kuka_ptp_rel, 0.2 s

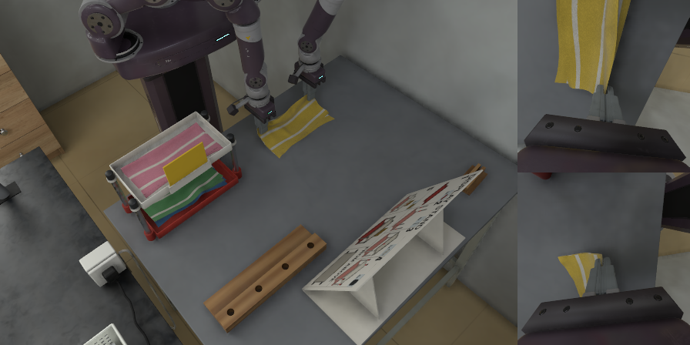R joints -56 63 22 91 -2 3 -39, 259 109 50, 1 1 -100, -99 -13 -1, 3. L joints 37 50 49 103 0 -22 61, 226 317 50, 0 0 -100, -99 -14 0, 5. Torso joints 851. Base. Camera 1125 -355 1122, -54 27 -80, 53 84 -8

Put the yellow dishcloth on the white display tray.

R: PTP_REL {A1 0.95, A2 -6.08, A3 -0.65, A4 3.98, A5 0.93, A6 2.76, A7 -1.88}
R: GRIP(1.3)
L: PTP_REL {A1 -1.08, A2 -7.48, A3 -2.00, A4 5.70, A5 0.00, A6 3.97, A7 1.07}
L: GRIP(1.0)
